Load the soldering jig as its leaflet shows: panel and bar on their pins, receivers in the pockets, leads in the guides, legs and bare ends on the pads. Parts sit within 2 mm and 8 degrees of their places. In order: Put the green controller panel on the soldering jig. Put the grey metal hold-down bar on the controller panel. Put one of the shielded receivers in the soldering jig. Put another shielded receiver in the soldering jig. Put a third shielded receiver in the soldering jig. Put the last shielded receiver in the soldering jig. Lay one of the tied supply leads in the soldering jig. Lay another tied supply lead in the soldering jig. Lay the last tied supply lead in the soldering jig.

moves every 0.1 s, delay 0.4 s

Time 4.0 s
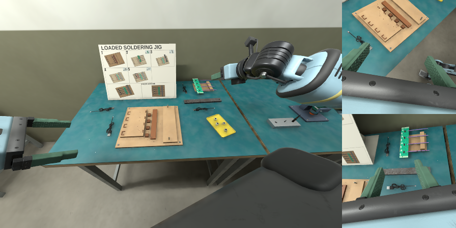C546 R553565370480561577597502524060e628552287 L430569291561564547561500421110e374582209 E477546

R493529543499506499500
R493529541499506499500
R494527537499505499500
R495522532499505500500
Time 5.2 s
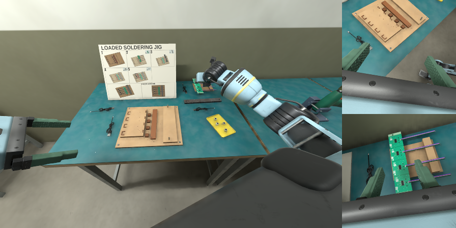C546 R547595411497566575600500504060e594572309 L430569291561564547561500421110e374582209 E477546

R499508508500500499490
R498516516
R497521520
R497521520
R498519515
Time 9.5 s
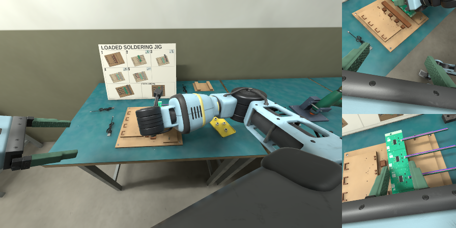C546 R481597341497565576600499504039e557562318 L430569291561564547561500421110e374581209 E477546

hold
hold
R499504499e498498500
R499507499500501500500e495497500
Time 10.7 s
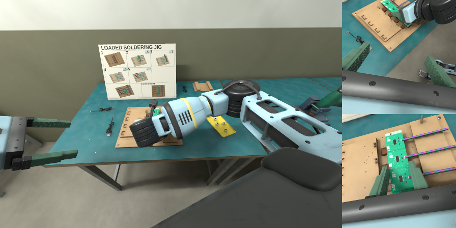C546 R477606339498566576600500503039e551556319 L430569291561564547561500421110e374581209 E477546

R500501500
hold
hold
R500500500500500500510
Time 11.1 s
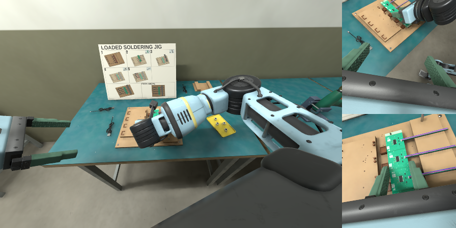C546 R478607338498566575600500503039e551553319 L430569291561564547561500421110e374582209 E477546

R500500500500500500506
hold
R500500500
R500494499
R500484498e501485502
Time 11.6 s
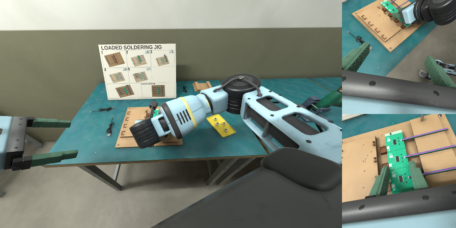C546 R477607339498566575600500503039e550552319 L430569291561564547561500421110e374582209 E477546

R504474500500497500500e506471503
R512469503500493500500e522468504
R519469510499488500506e540473503
R524475520499484500500e555479500
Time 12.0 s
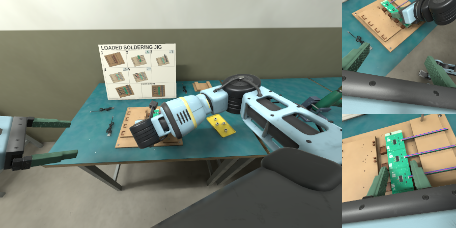C546 R477606338498566575600500503045e550552319 L430569291561564547561500421110e374582209 E477546

R526479526499482500500
R527481528499482499500
R527481527499482500500
R527482527500482500500
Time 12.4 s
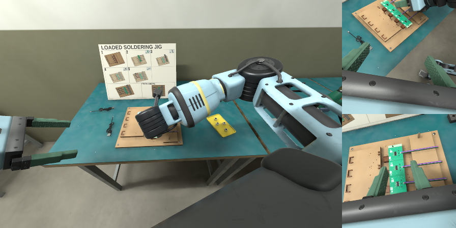C546 R482593340490566575599500514049e560540321 L430569291561564547561500421110e375581209 E477546

R527485525500482500500e548493481 Le500501500
R527490523499481500500e542494480 Le500501500
R527494521499481500500
R527497520500482500500
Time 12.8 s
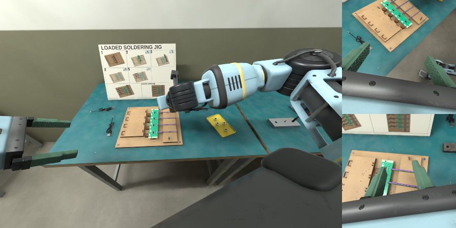C546 R494585352471567568592500540051e586535317 L430569291561564547561500421110e374582209 E477546

R526501519500482499500
R525503516500483499500
R524505514500484500500
R523507513499484500500
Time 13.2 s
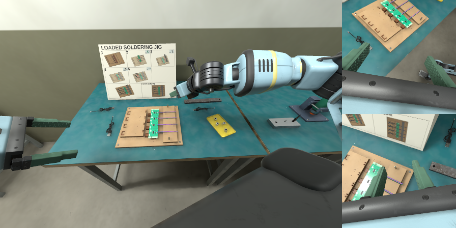C546 R506580362453567557577500563051e605533308 L430569291561564547561500421110e374582209 E477546

R523508513500483499500
R525511513500482499500
R526513513500482500500
R526514512500481500500
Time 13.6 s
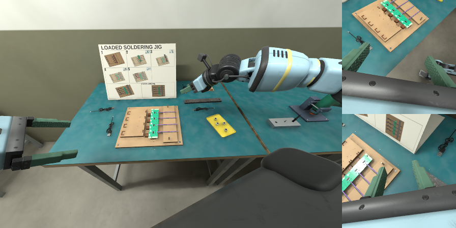C546 R517581369441568544559500581051e613535303 L430569291561564547561500421110e375582209 E477546

R527516511500481499500
R526517511500481500500
R526518510500482500500
R523517509500484499500
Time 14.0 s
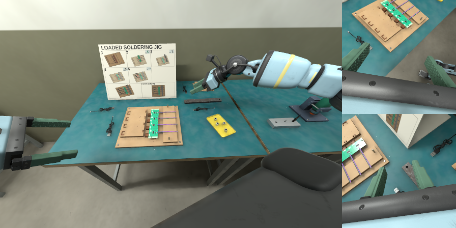C546 R528585375432568527537500593051e615540302 L430569291561564547561500421110e374582209 E477546

R520515508501486499500
R515512506501490500500
R510509504500493500500
R505504502
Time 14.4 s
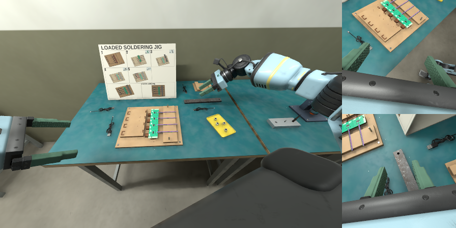C546 R540593380428569507510500600051e610546305 L430569291561564547561500421110e374582209 E477546

hold
hold
R498509500500500499490
R496518500
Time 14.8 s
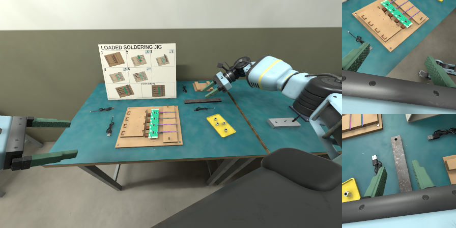C546 R547598382428569496493500600051e602549310 L430569291561564547561500421110e374582209 E477546

R494522500
R493520500
R494516499
R495512499
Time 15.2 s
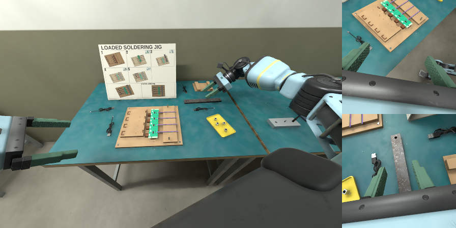C546 R547600382428569495493500600045e601550311 L430569291561564547561500421110e374582209 E477546

R497507500
hold
hold
hold
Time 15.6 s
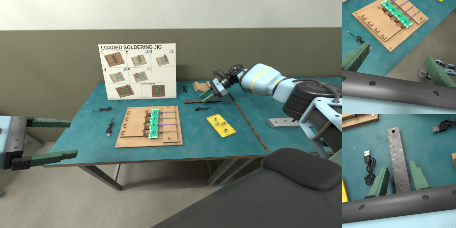C546 R544608382428570495493500600041e599554311 L430569291561564547561500421110e374582209 E477546

R501500500500500500460
hold
hold
R500500500
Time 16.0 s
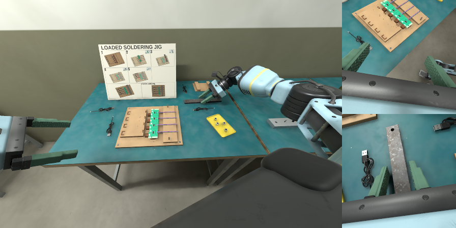C546 R544610382428570495493500600041e598555311 L430569291561564547561500421110e374582209 E477546

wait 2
R500494500
R500484500
R500474498500504500500
R500471492500510500500
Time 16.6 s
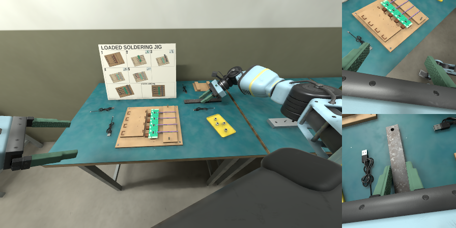C546 R544610382428570495493500600028e598555311 L430569291561564547561500421110e374582209 E477546

R500476486500515500500
R499481484500517501500
R498485484500518501500
R498486484500518500500
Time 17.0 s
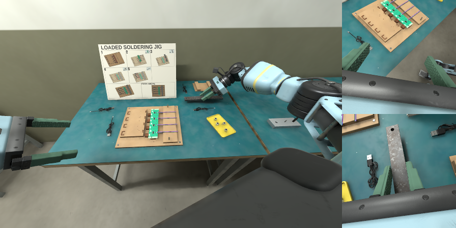C546 R544603381429570498497500600028e601552310 L430569291561564547561500421110e375582209 E477546

R498485484500517500500
R497486484500517501500
R494488484499518501500e514489486
R491490483499518500500e510492488
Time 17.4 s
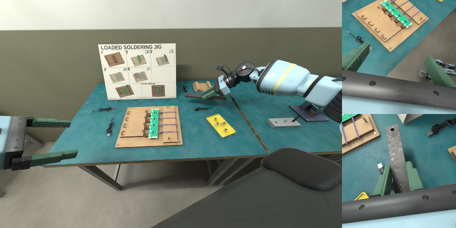C546 R543596375431570517524500597028e617546300 L430569291561564547561500421110e374582209 E477546

R488490484500517500500e506496493
R486493484500517501500e503496497
R483494484500518501500
R480495484500518500500
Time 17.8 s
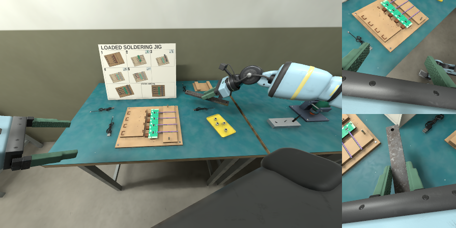C546 R541591368438570535549500587028e625542292 L430569291561564547561500421110e374582209 E477546

R476495484500518500500
R473498484500518500500
R470499484500518501500
R467500484500519501500
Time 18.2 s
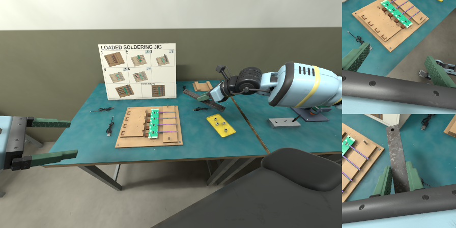C546 R534589361449570550570500571028e626541290 L430569291561564547561500421110e374582209 E477546

R465501484500519501500e453499534
R464502484500518500500e444497534
R464504483500517500500
R464505483500517500500
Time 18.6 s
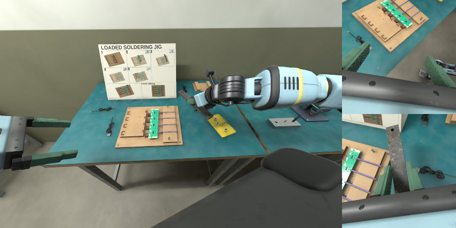C546 R522588354465570562587500549028e618540299 L430569291561564547561500421110e374582209 E477546

R466505486501516501500
R472514487500514500500
R480517490500510500500
R490517494500505500500
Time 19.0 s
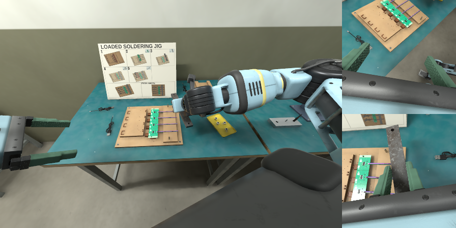C546 R506589347483570570597500524028e595539314 L430568291561564547561500421110e375581209 E477546

R497512498
R500505500e496500499
hold
R500498499
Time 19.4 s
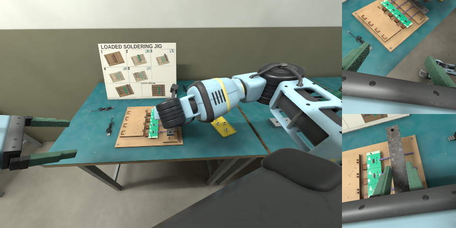C546 R495596342496570572600500505028e573544320 L430568291561564547561500421110e375581209 E477546

hold
R501499499501500500500
R500500499
R500502499
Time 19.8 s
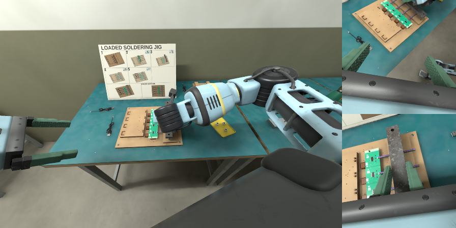C546 R495599343497570572600500504028e570546320 L430569291561564547561500421110e375582209 E477546

R500502499
R500502499
R500502499
R500502500
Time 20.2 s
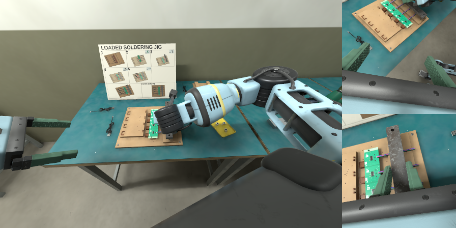C546 R495600342497569572600500505028e570547320 L430569291561564547561500421110e374582209 E477546

R500503500
R500504499
R500505499
R500504499
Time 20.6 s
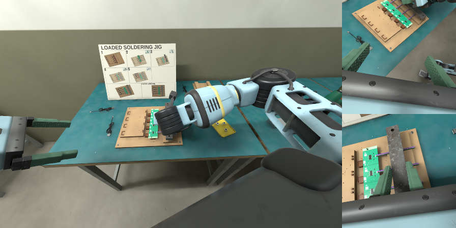C546 R495601342497569572600500505028e570548320 L430569291561564547561500421110e374582209 E477546

R500503500
R500502500
R500501499
R500500499
